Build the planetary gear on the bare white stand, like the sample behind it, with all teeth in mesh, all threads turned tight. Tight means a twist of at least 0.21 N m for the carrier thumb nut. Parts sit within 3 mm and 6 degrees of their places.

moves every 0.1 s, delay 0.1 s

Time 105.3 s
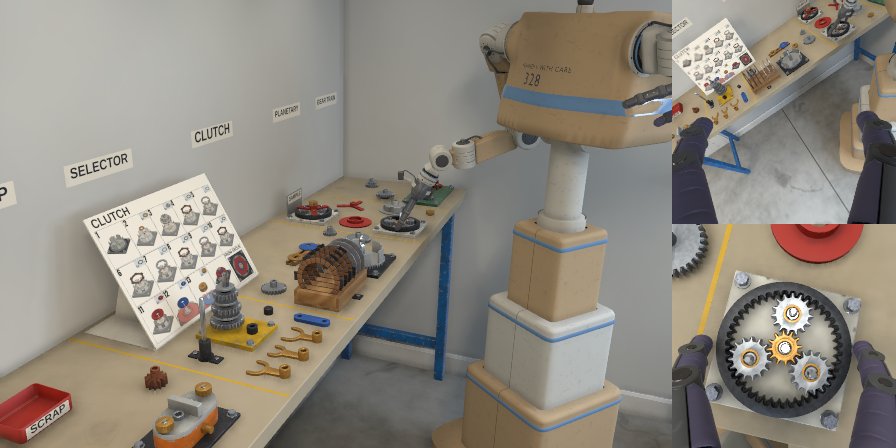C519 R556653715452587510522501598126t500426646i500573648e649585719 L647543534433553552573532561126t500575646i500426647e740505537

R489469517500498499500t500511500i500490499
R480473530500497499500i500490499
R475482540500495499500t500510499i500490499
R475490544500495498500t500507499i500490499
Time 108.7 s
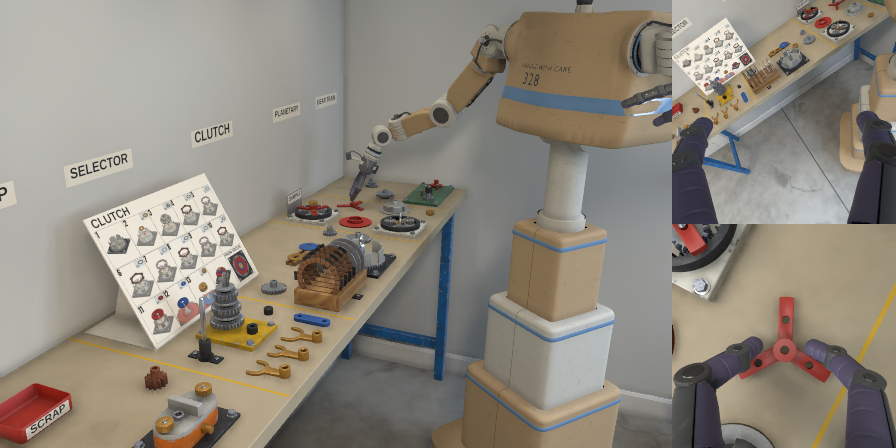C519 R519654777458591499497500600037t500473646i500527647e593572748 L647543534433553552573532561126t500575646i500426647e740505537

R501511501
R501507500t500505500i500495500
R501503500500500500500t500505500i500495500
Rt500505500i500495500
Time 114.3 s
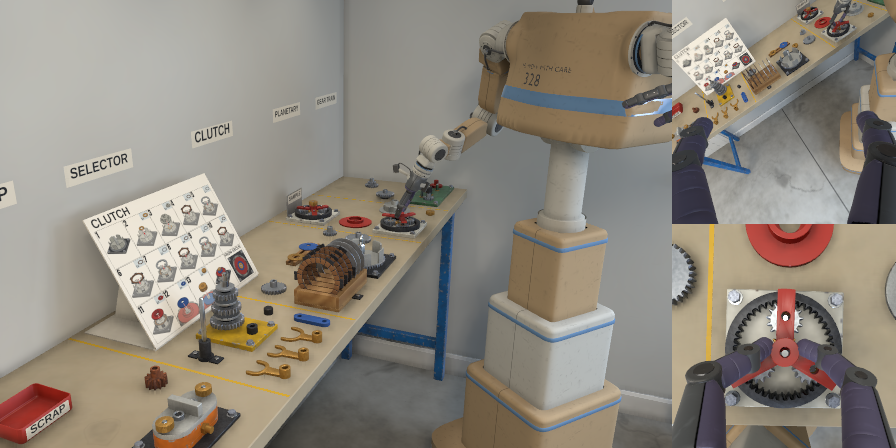C519 R555650716461591517541500591019t500483645i500519646e628580747 L647543534433553552573532561126t500575646i500426647e740505537

R500504501e503503495
R500504501e504504493
R500503501
R500502501
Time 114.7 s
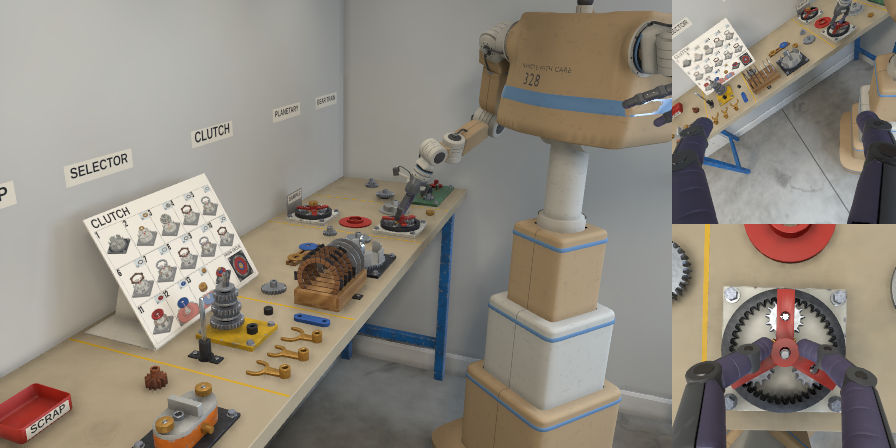C519 R555652716461591517541500591019t500483645i500519646e629581745 L647543534433553552573532561126t500575646i500426647e740505537

R500501501
R500501501
hold
hold
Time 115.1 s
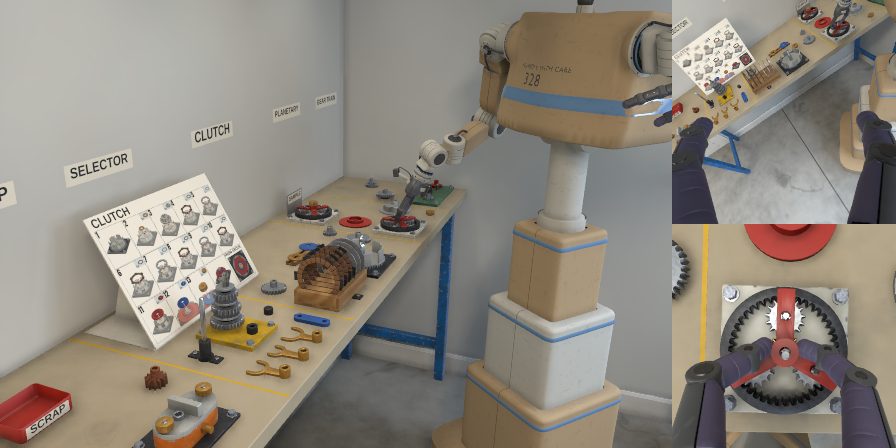C519 R555652716461591517541500591019t500483645i500518646e629581745 L647543534433553552573532561126t500575646i500426647e740505537

R499501502t500509497i500486495
Rt500502499i500496499
Rt500499500i500501500
R500501501t500497500i500503500
Rt500496500i500505500
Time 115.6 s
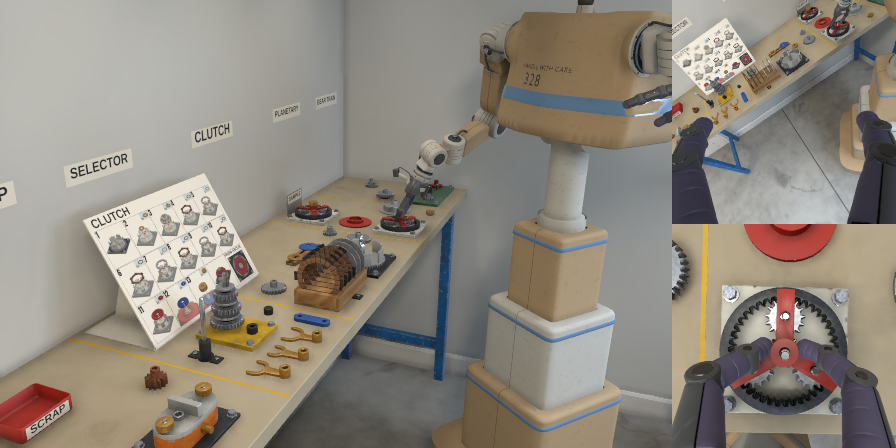C519 R555653716461591517541500591022t500481645i500520646e629581744 L647543534433553552573532561126t500575646i500426647e740505537

hold
hold
Rt500498500i500501500
R500498501t500498500
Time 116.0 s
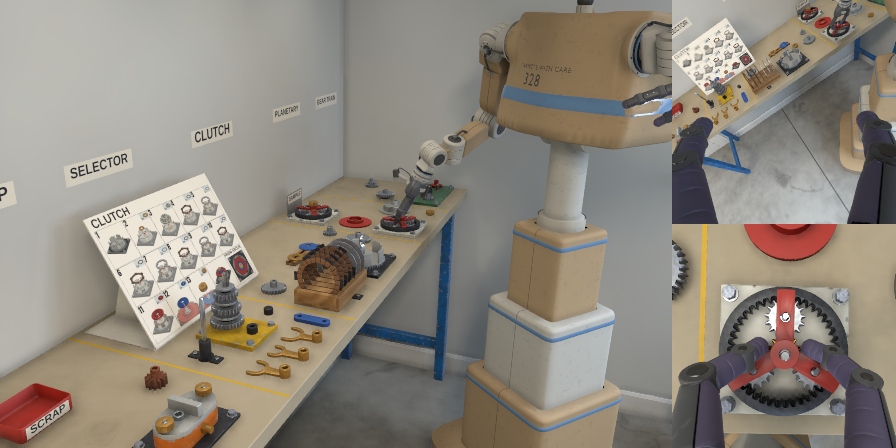C519 R555653716461591517541500591030t500477646i500524646e629581744 L647543534433553552573532561126t500575646i500426647e740505537

R500493501
R501487502i500501500
R503477505500503500500
R508471511500507500500t500495500i500505500
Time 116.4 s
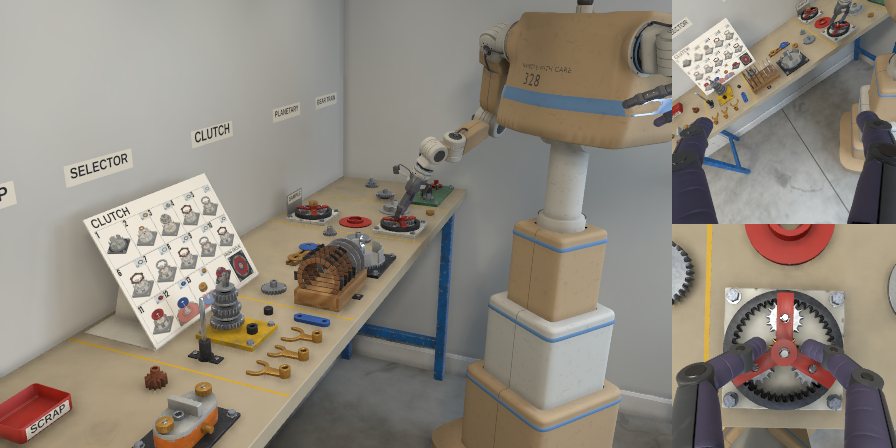C519 R555647716461591518542500591032t500476646i500524646e629580746 L647543534433553552573532561126t500575646i500426647e740505537

R516476521500514499500
R524484531499521498500
R528491537499525498500
R530497538499526499500
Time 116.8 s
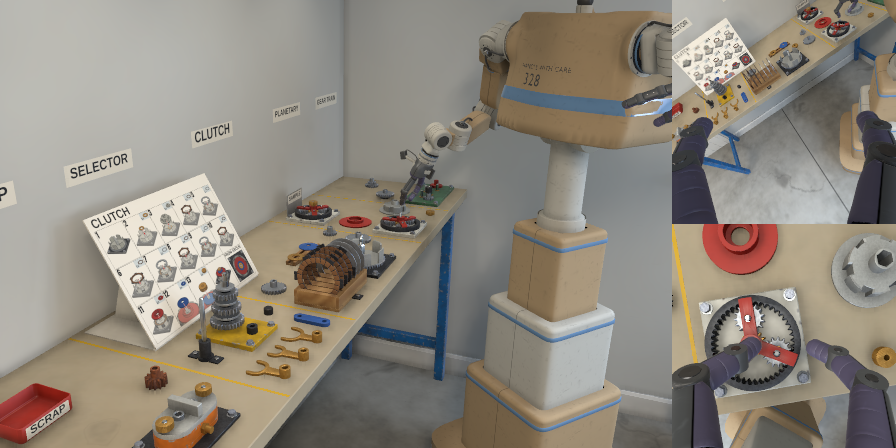C519 R565640728469592526565501576041t500471646i500529646e633574754 L647543534433553552573532561126t500575646i500426647e740505537

R528500538500526499500
R529501539500526499500
R528503538499526499500
R526507536499524499500
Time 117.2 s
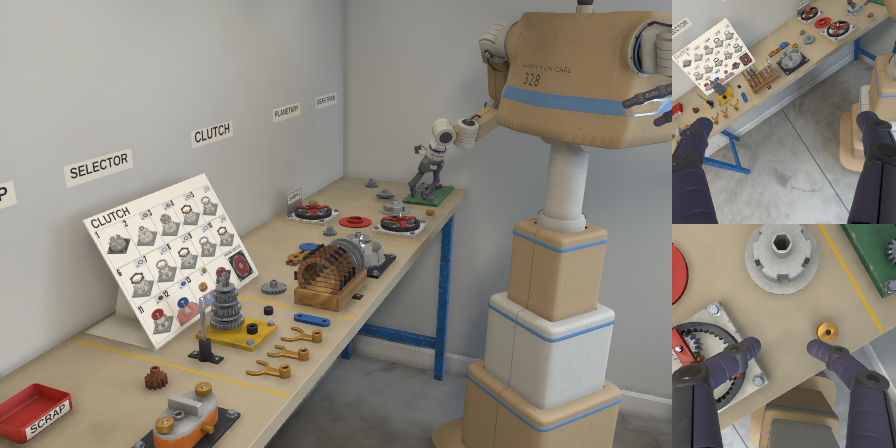C519 R577640743481592533588501547041t500471646i500529646e645573750 L647543534433553552573532561126t500575646i500426647e740505537

R520515528500519499500
R513522520501512499500
R506521512501506500500e508510470
R502515505500502500500e503505483
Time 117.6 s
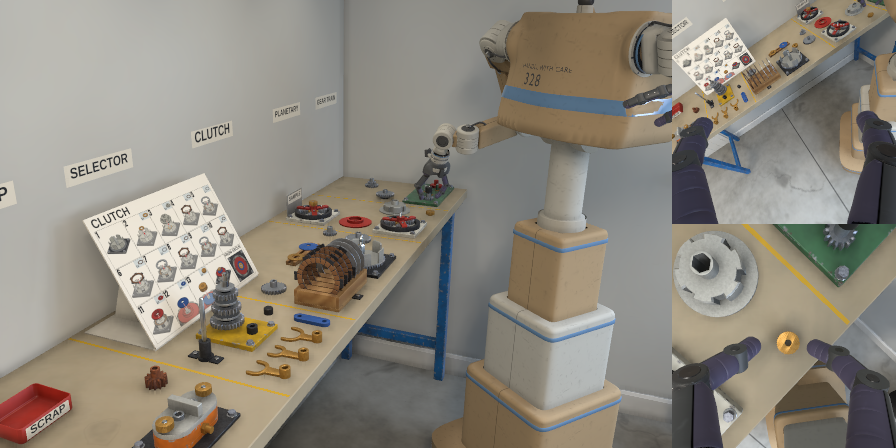C519 R584647752490593536596500528041t500471646i500529646e653579733 L647543534433553552573532561126t500575646i500426647e740505537

R500508501e500502494
Re500501499
R499500501
hold
hold
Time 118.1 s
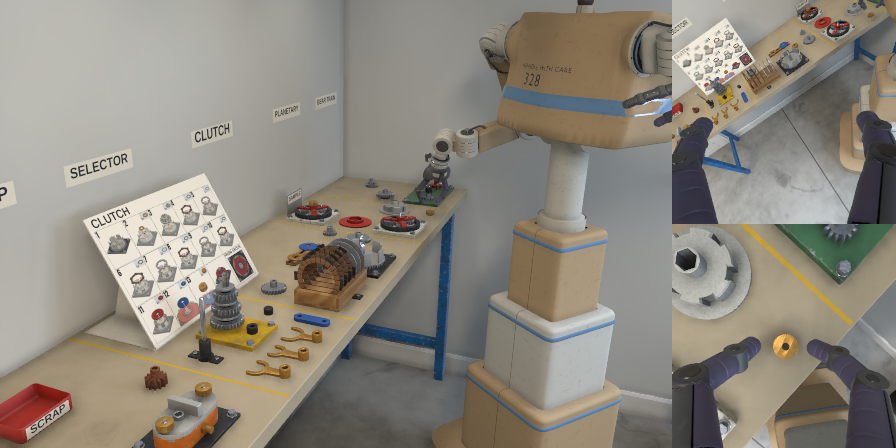C519 R584649752490593536596500528041t500471646i500529646e653580731 L647543534433553552573532561126t500575646i500426647e740505537

R500503501
R500506500
R501510499
R502514499
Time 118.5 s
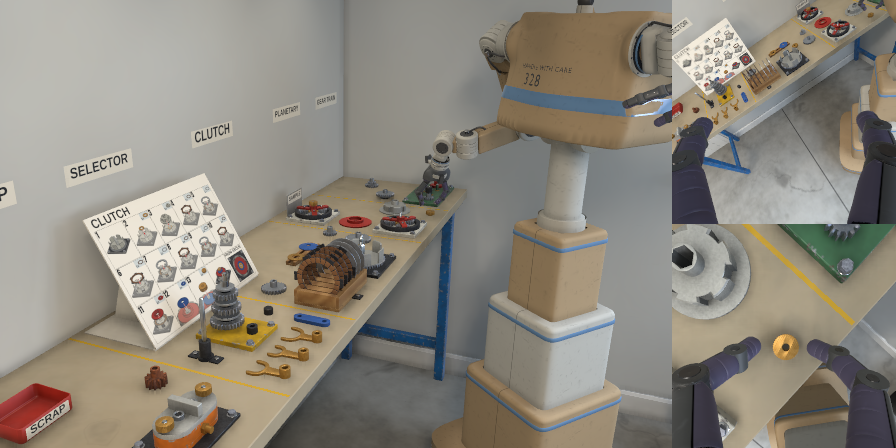C519 R584652752490593536596500528041t500471646i500529646e653580729 L647543534433553552573532561126t500575646i500426647e740505537

R502516499
R501516500t500504500i500496500
R500511501
R500506501i500496500
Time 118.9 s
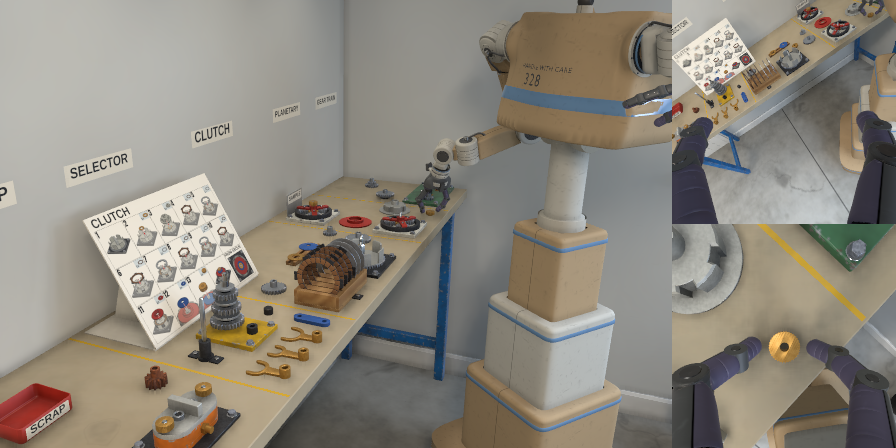C519 R585658751490593536596500528036t500474646i500526646e653582724 L647543534433553552573532561126t500575646i500426647e740505537

R500503501t500504500i500496500
Rt500504500i500496500
Ri500496500
Rt500504500i500496500
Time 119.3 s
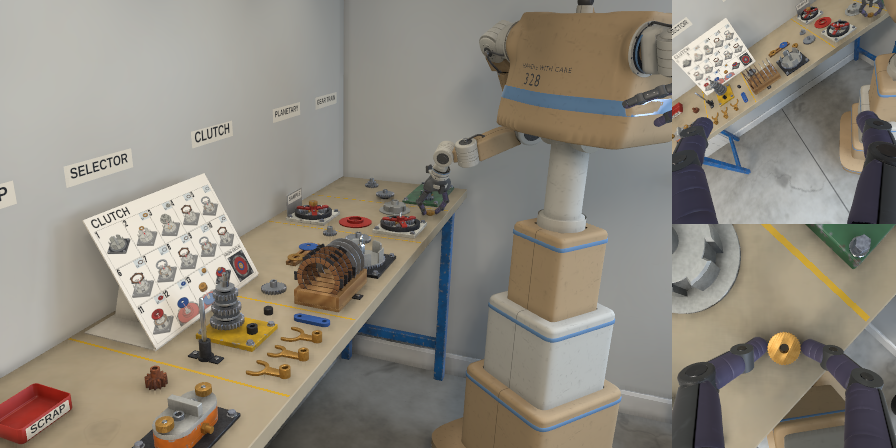C519 R585659751490593536596500528027t500478646i500522647e653582724 L647543534433553552573532561126t500575646i500426647e740505537

Rt500499500i500496500
Rt500502500i500496499
Rt500507498i500488496
Rt500513495i500483493
R499498501t500513495i500483493
R499493501t500514495i500482493
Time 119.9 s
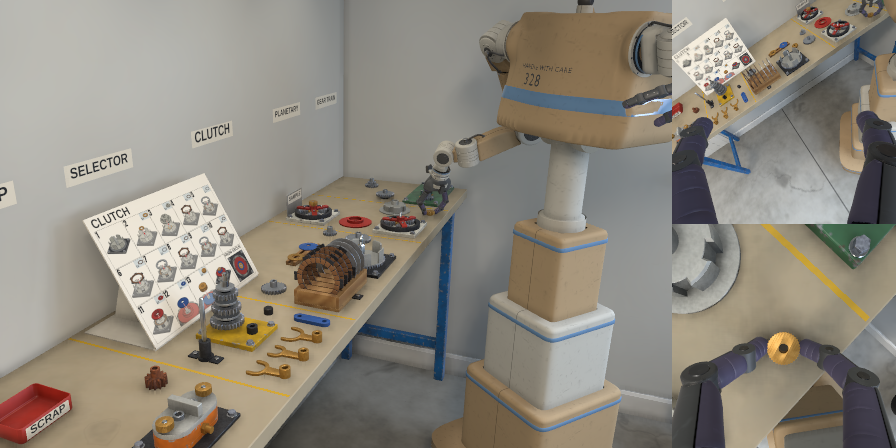C519 R585659751490593536596500528024t500479645i500520646e653582724 L647543534433553552573532561126t500575646i500426647e740505537

R500485500501500500500t500513496
R499473499501499500500
R495463497500496500500
R487462487499488500500
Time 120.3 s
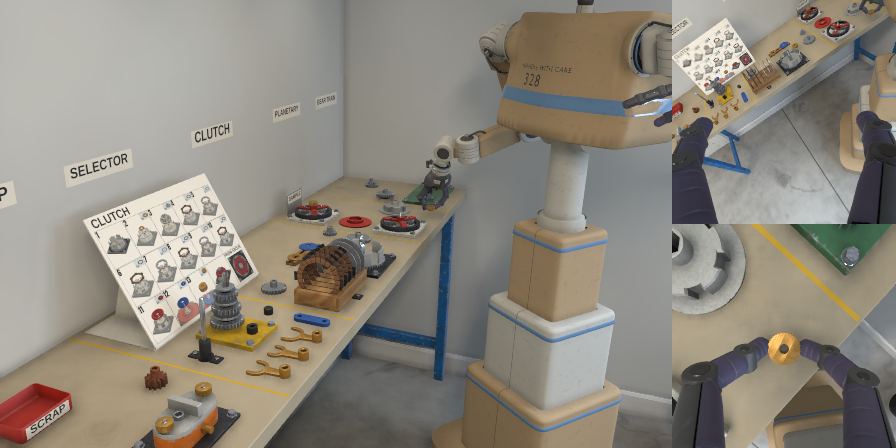C519 R585650751489592537596500529024t500480646i500520646e653579734 L647543534433553552573532561126t500575646i500426647e740505537

R480468476500479500500e478478557
R476480469500473499500e474485542
R473491465500470499500e479499514
R470496462500469499500e488512492
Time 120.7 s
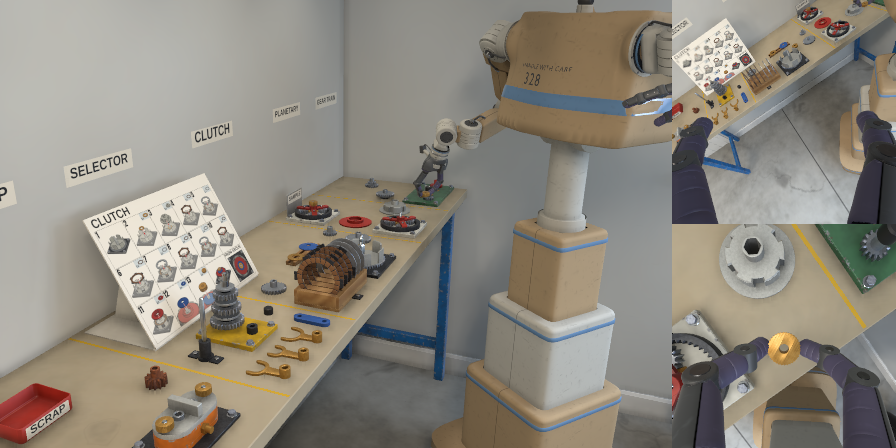C519 R576640741478592532582500557024t500480646i500520646e643573751 L647543534433553552573532561126t500575646i500426647e740505537

R469498462500469500500
R470500463499469500500
R473501466499471500500
R476503470499474500500
